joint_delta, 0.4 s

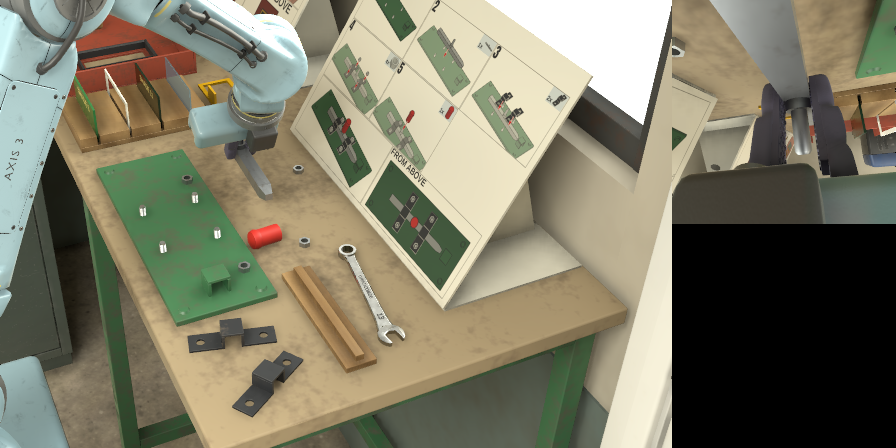R joints -27 25 -2 106 27 49 76, 497 295 968, 3 47 -88, -100 5 -1, 16. Torso joints 459. Camera 111 -741 1667, 36 72 -60, 90 -43 2

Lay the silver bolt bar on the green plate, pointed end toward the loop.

R524391503623504509451484
